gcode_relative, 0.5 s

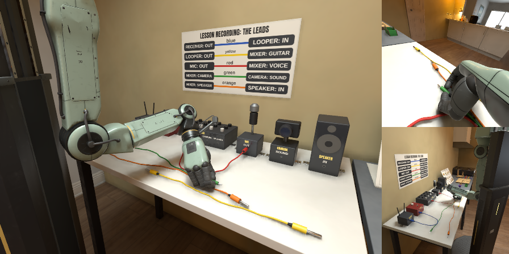R 403 -4 -2, 40 -15 -91, -36 -93 0, 3, tips 23 39 128, 24 70 131, 8 52 89, -14 49 80. Base. Camera 217 -553 375, 19 94 -30, 98 -20 -1

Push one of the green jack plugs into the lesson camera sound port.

G91 G1 X11.6 Y1.1 Z43.3 A0.5 B0.5 C3.0 S0.0
M100 (thumb) 0.9 12.0 -5.4
M100 (index) 1.9 -10.1 -5.3
M100 (middle) 0.0 0.0 -4.1
M100 (ring) -0.1 0.4 -3.4
